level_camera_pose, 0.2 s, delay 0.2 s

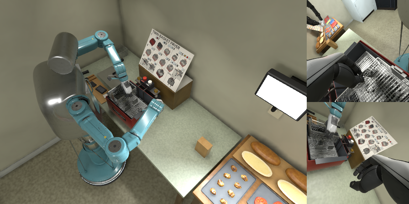R 17 1007 715, 0 100 0, 23 0 97, 18, tips 16 30 125, 22 63 125, 4 63 125. L -205 1137 964, -16 97 17, -63 -23 74, 0, tips 15 -40 123, 21 -51 124, 4 -51 124. Base. Camera 2139, -1 78 62, 100 1 0
R504752429500600500523500597018t500500500i500500500m500500500 L449784491484597517437477574000t500500500i500500500m500500500 B500500500

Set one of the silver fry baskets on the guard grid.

Rt500499500 L449797491484597517437477574000t506455469i498527484m502519487
